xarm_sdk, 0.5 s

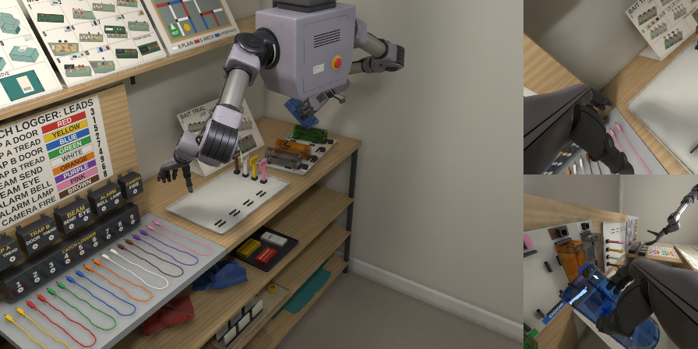R 384 -426 200, 76 18 -63, -33 93 -14, 50, tips 15 15 125, 23 79 126, 5 80 125, -14 79 121, -34 76 109. L 245 377 204, 0 0 -100, -100 0 0, 96, tips 15 12 123, 26 -105 124, 5 -106 125, -16 -106 122, -40 -102 103. Base. Camera -1051 1169 1060, 65 -59 -49, -68 -73 -2
right.set_servo_cartesian([383.7, -425.8, 200.1, -167.6, 50.2, -150.9])
right.set_gripper_position(442)
right.move_thumb(14.8, 14.7, 124.5)
right.move_index(23.4, 79.4, 125.7)
right.move_middle(5.0, 79.9, 125.0)
right.move_ring(-13.6, 78.6, 121.3)
right.move_little(-34.0, 75.5, 109.2)
left.set_servo_cartesian([245.5, 376.6, 204.0, -180.0, 0.0, -90.0])
left.set_gripper_position(850)
left.move_thumb(15.0, 12.0, 123.1)
left.move_index(25.9, -105.4, 124.4)
left.move_middle(5.0, -106.2, 125.3)
left.move_ring(-16.1, -106.3, 121.7)
left.move_little(-39.7, -102.0, 103.2)
base.move(0.0, 0.0, 0.0)

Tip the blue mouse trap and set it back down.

right.set_servo_cartesian([376.8, -401.4, 202.4, -199.8, 48.0, -175.1])
right.set_gripper_position(310)
right.move_thumb(16.0, 30.4, 122.5)
right.move_index(22.5, 68.4, 124.5)
right.move_middle(5.0, 78.4, 124.8)
right.move_ring(-13.6, 76.2, 121.0)
right.move_little(-34.4, 75.1, 109.2)
left.set_servo_cartesian([245.6, 376.8, 204.1, -180.0, 0.0, -90.0])
base.move(0.0, 0.1, 0.0)
